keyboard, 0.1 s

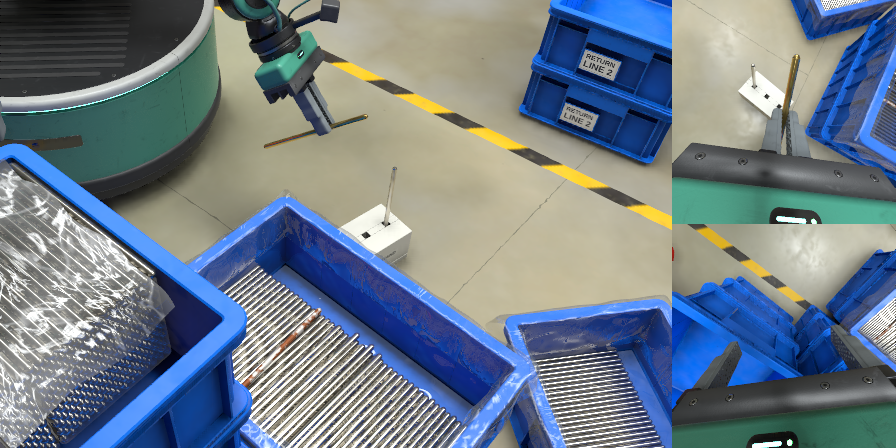R -385 510 567, 0 100 0, 99 0 12, 110. L 21 679 804, 52 81 -27, -35 -9 -93, 7. Camera 977, 4 74 67, 100 -6 0

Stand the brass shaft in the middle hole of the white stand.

L> d4 f14 w16 e3 l2 x7
